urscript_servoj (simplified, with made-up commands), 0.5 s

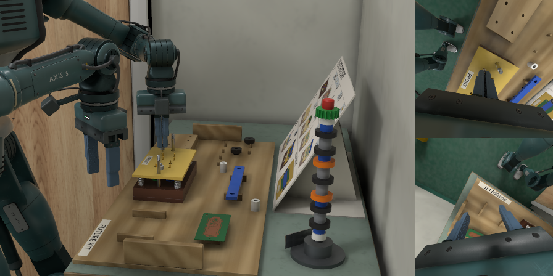R joints 53 58 -65 127 71 -95 20, 347 -221 156, 0 0 -100, -70 71 0, 66. L joints 50 37 -69 113 59 -96 -7, 380 129 100, 1 0 -100, 97 25 1, 2. Torso joints 449. Base. Camera 669 -1205 557, -13 94 -31, 99 14 1
right: servoj([0.9303, 1.0125, -1.1374, 2.2173, 1.2393, -1.6622, 0.3424])
right: rq_move(103)
left: servoj([0.8687, 0.6510, -1.2051, 1.9786, 1.0262, -1.6818, -0.1292])
left: rq_move(250)
set_torso([0.449])
set_base([0.000, 0.000, 0.0000])

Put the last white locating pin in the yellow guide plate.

right: servoj([0.9306, 1.0114, -1.1377, 2.2156, 1.2394, -1.6626, 0.3417])
left: servoj([0.8511, 0.6495, -1.2176, 1.9598, 1.0038, -1.6565, -0.1396])
left: rq_move(255)
